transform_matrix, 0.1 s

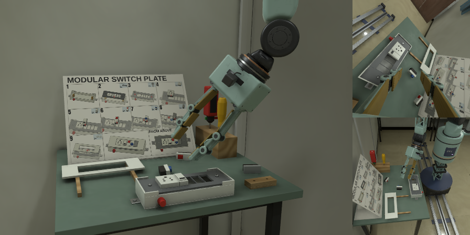R 508 -534 111, 52 -34 -78, 32 -78 55, 69. Camera 812 219 344, -33 -92 -20, -94 33 1
matrix: 0.793 0.318 0.520 0.508 0.533 -0.776 -0.338 -0.534 0.296 0.545 -0.784 0.111; gripper: 0.069

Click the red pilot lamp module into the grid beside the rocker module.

matrix: 0.820 0.411 0.398 0.505 0.560 -0.718 -0.414 -0.554 0.115 0.562 -0.819 0.111
